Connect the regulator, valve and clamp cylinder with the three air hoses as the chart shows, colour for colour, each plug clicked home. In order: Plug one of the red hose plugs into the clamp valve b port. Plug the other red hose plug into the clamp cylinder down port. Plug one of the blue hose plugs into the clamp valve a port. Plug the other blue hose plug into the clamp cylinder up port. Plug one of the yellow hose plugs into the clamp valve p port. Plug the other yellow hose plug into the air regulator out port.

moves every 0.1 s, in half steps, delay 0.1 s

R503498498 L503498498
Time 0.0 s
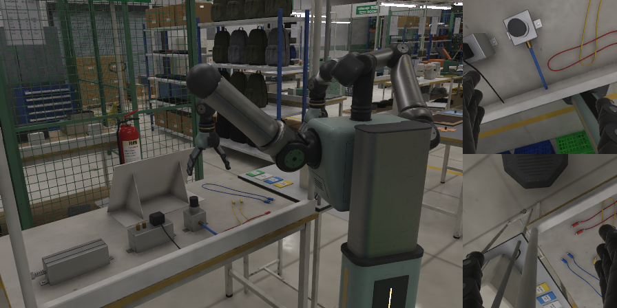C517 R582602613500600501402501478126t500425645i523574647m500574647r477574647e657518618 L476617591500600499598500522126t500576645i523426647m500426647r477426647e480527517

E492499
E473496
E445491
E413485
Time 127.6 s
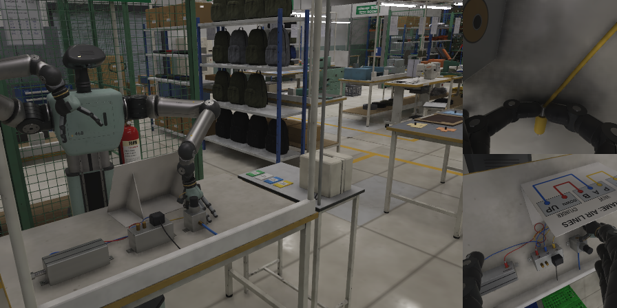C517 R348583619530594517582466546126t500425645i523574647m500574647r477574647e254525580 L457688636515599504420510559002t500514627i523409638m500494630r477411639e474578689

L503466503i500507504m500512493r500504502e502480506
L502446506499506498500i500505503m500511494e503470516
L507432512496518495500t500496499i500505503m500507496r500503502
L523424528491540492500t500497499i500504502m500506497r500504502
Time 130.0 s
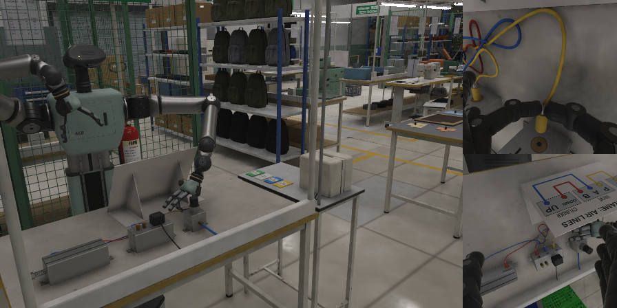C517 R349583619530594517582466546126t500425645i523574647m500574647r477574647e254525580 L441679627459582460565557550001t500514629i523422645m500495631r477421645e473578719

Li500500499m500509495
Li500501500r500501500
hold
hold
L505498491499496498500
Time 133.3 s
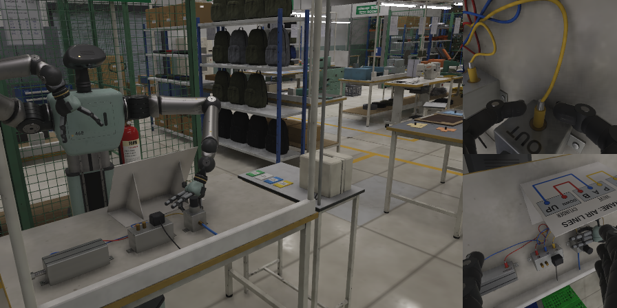C517 R349584619530594517582466546126t500425645i523574647m500574647r477574647e254525580 L447677621461581457563558552027t500523629i523398630m500479631r477400631e473578717

L508434525500498500500
L514418514503496500500
L526410494
L541410465507502496500e509466467
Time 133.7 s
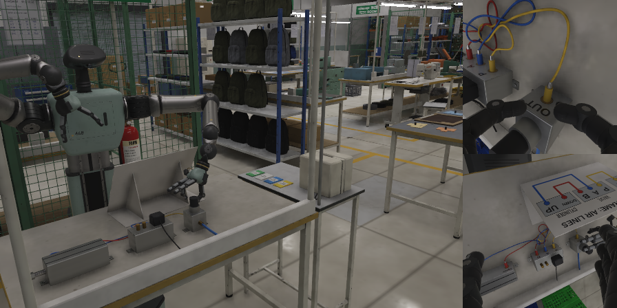C517 R349583619530594517582466546126t500425645i523574647m500574647r477574647e254525580 L450662625462582456562557553027t500523628i523398629m500479631r477398629e471576726

L554422439515506493500
L560446416521514485500
L555474404524520479500
L533498402521510482500
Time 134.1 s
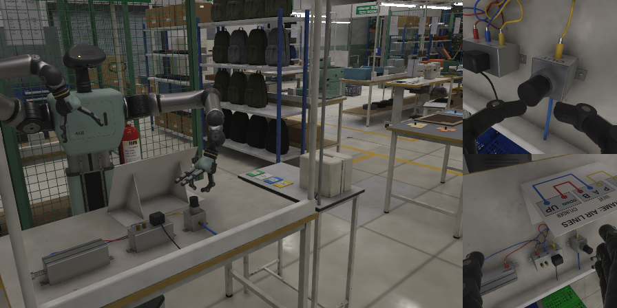C517 R349584619530594517582466546126t500425645i523574647m500574647r477574647e254525580 L463649611466589469570546555027t500523628i523398629m500479631r477398629e474567710

L506512411514498488500
L493516435508494494500
L492512460505492496500
L496506483e492496472
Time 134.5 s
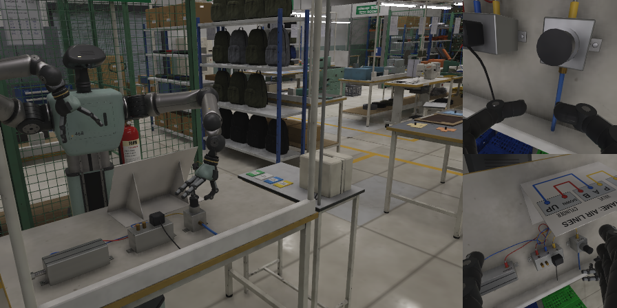C517 R349584618530594517582466546126t500425645i523574647m500574647r477574647e254525580 L465652594472594478573535559027t500523628i523398629m500479631r477398629e472563683

hold
L499498498
hold
hold
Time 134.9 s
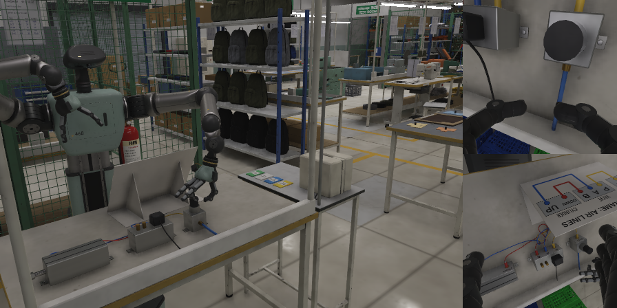C517 R349583619530594517582466546126t500425645i523574647m500574647r477574647e254525580 L465652593473594478572535560027t500523628i523398629m500479631r477398629e471562680

hold
hold
hold
hold
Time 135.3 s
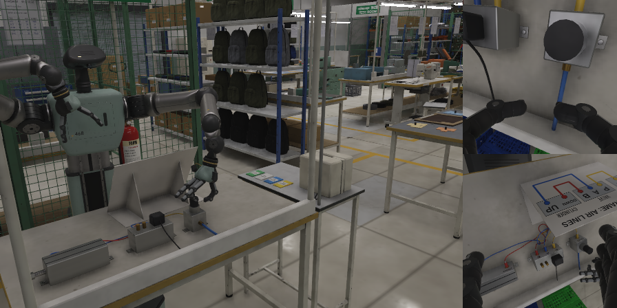C517 R349583619530594517582466546126t500425645i523574647m500574647r477574647e254525580 L465652593473594478572535560027t500523628i523398629m500479631r477398629e471562680

hold
hold
hold
hold
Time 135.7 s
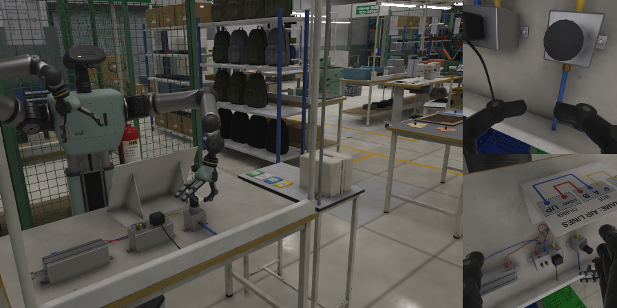C517 R349583619530594517582466546126t500425645i523574647m500574647r477574647e254525580 L465652593473594478572535560027t500523628i523398629m500479631r477398629e471562680

done
